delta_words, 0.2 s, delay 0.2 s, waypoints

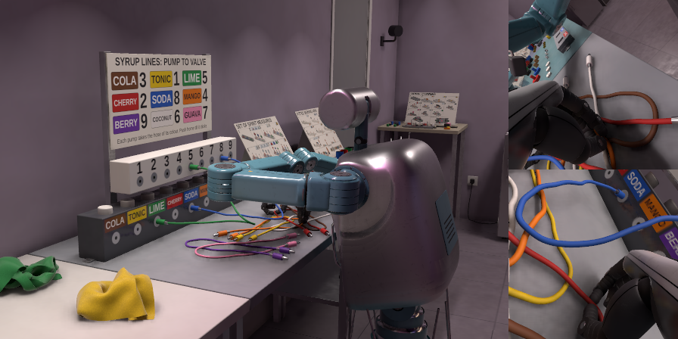R 69 523 1978, -3 100 8, -98 -2 -18, 0, tips 18 37 106, 19 54 108, 6 44 71. L 155 497 1828, -7 100 5, -45 2 -89, 0, tips 15 -42 123, 23 -55 125, 6 -53 124. Base. Camera 520, 0 18 98, 100 0 0

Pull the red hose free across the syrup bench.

R up 5 away 2 open 1t501509495i502491495m500500495 L down 1 tipaway 0t500503501i501500500m500499500 B500500500
